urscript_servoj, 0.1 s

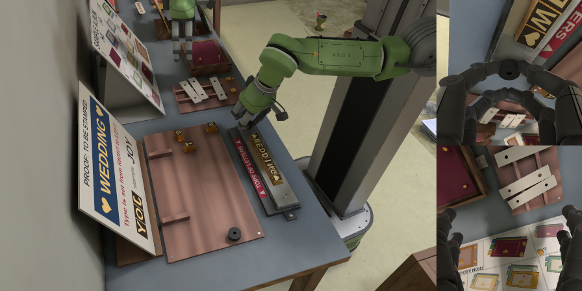R joints 9 -27 86 51 125 141 51, 460 -255 150, -1 0 -100, 42 91 -1, 126, tips 18 -74 147, 18 74 147, -18 74 147, -18 -74 147. L joints -21 -46 75 64 45 -98 -114, 384 9 41, 10 -32 -94, 96 28 0, 17, tips 20 16 146, 18 -17 146, -18 -6 142, -18 4 142. Torso joints 781. Base. Camera 727 585 633, -28 -63 -72, -92 40 1
servoj([0.1516, -0.4790, 1.4967, 0.8907, 2.1800, 2.4670, 0.8940]) # right
rq_move(0) # right
set_thumb([0.018, -0.074, 0.147]) # right
set_index([0.018, 0.074, 0.147]) # right
set_middle([-0.018, 0.074, 0.147]) # right
set_ring([-0.018, -0.074, 0.147]) # right
servoj([-0.3715, -0.8056, 1.3176, 1.1190, 0.7905, -1.7061, -1.9827]) # left
rq_move(220) # left
set_thumb([0.020, 0.016, 0.146]) # left
set_index([0.018, -0.017, 0.146]) # left
set_middle([-0.018, -0.006, 0.142]) # left
set_ring([-0.018, 0.004, 0.142]) # left
set_torso([0.781])
set_base([0.000, 0.000, 0.0000])

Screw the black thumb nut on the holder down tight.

servoj([0.1544, -0.4792, 1.4964, 0.8909, 2.1815, 2.4664, 0.8921]) # right
servoj([-0.3469, -0.7307, 1.3049, 1.0609, 0.8990, -1.8204, -2.1989]) # left
rq_move(250) # left
set_thumb([0.018, -0.018, 0.126]) # left
set_index([0.021, 0.030, 0.113]) # left
set_middle([-0.018, 0.028, 0.117]) # left
set_ring([-0.018, -0.029, 0.116]) # left
